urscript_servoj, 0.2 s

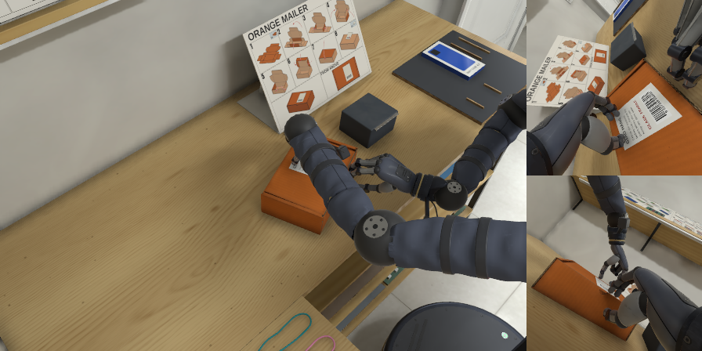R joints 23 29 -79 106 -63 -73 97, 491 -51 923, 79 3 -62, 62 2 79, 28, tips 15 25 125, 24 68 125, 7 68 125, -10 41 65, -22 39 59. L joints 66 8 -73 54 83 -51 -54, 649 -52 942, 24 1 -97, -8 100 -1, 34, tips 15 -22 124, 24 -71 125, 6 -71 125, -10 -40 66, -21 -40 59. Torso joints 790. Base. Camera 348 742 1855, 29 -58 -76, -89 -45 0
servoj([0.3986, 0.5050, -1.3811, 1.8562, -1.0965, -1.2824, 1.6915]) # right
rq_move(180) # right
set_thumb([0.015, 0.025, 0.125]) # right
set_index([0.024, 0.068, 0.125]) # right
set_middle([0.007, 0.068, 0.125]) # right
set_ring([-0.010, 0.041, 0.065]) # right
set_little([-0.022, 0.039, 0.059]) # right
servoj([1.1558, 0.1406, -1.2827, 0.9489, 1.4535, -0.8865, -0.9448]) # left
rq_move(165) # left
set_thumb([0.015, -0.022, 0.124]) # left
set_index([0.024, -0.071, 0.125]) # left
set_middle([0.006, -0.071, 0.125]) # left
set_ring([-0.010, -0.040, 0.066]) # left
set_little([-0.021, -0.040, 0.059]) # left
set_torso([0.790])
set_base([0.000, 0.000, 0.0000])

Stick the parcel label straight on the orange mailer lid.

servoj([0.3812, 0.4701, -1.4002, 1.7427, -1.1937, -1.2937, 1.7941]) # right
rq_move(179) # right
set_thumb([0.015, 0.024, 0.125]) # right
set_little([-0.021, 0.039, 0.059]) # right
servoj([1.1471, 0.1603, -1.2979, 0.9973, 1.4251, -0.8794, -0.8934]) # left
rq_move(161) # left
set_index([0.025, -0.074, 0.126]) # left
set_base([0.000, 0.000, -0.0002])
